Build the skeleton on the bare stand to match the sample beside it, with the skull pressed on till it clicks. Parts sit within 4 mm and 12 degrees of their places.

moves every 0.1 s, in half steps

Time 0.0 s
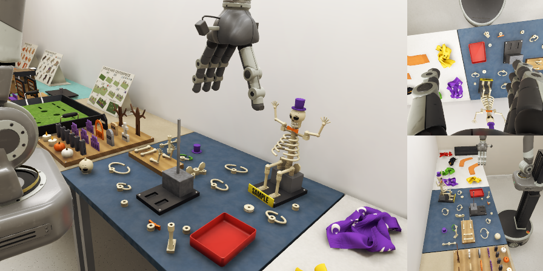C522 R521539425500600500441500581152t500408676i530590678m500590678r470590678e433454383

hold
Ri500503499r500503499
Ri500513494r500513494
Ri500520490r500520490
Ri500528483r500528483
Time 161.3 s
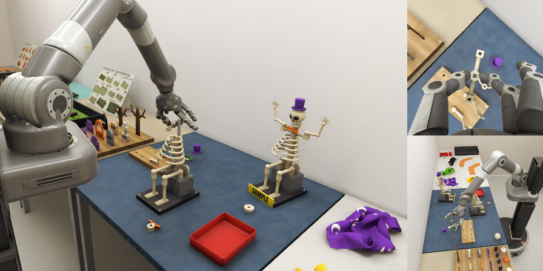C522 R473615585509588547600494492017t500478676i530596676m500519677r470608670e437488489

R521432418498460504500i500498501e565438412
R522436417498460504500e556446412
R522438412498460504500
R523438406498458504500
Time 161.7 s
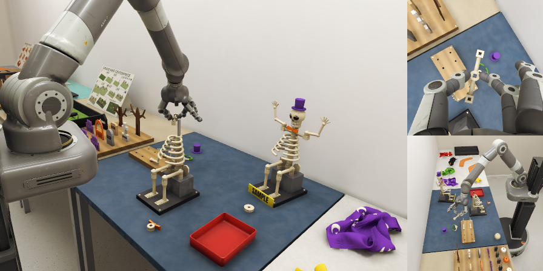C522 R476602568496588547598494519017t500478676i530595676m500519677r470606672e449475469

R523440401498456504500
R523444399498456504500
R521448398499456502500
R522448396499456502500
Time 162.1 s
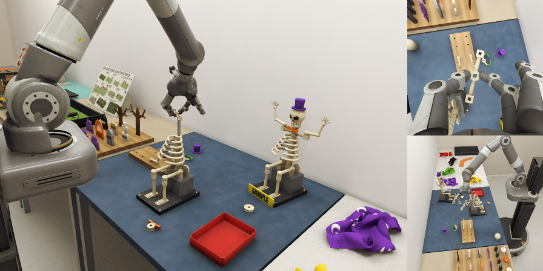C522 R481588543480588543584493554017t500478676i530595676m500519677r470606672e453467449

R522448396498456504500
R522450396498456504500
R522452396498458504500
R522450396496466503500
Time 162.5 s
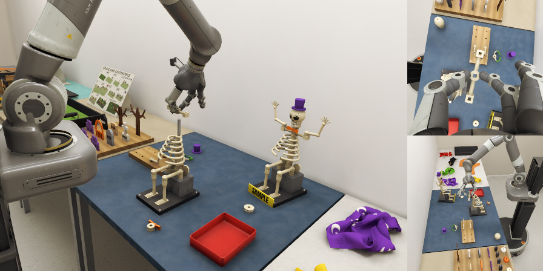C522 R484577519467588534563493577017t500478676i530595676m500519677r470606672e451462437

R521454402496476503500
R516466411498488504500
R513486434498496504500
R509514466
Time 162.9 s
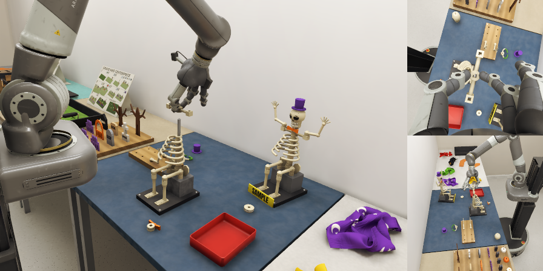C522 R487572502464588531557494582017t500478676i530595676m500519677r470606672e446458429

R505526491
R502518501t500513495i500499500m500481493
Rt500508497m500487496r500501499
R499498497t500506498m500491497
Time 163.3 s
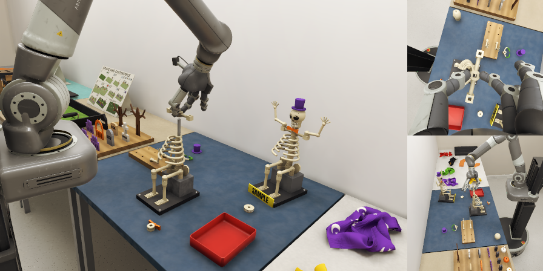C522 R487575502463588530557495582018t500478676i530594677m500519678r470605672e448459430

Rm500490497
Rr500504497
hold
R500504500499500502500
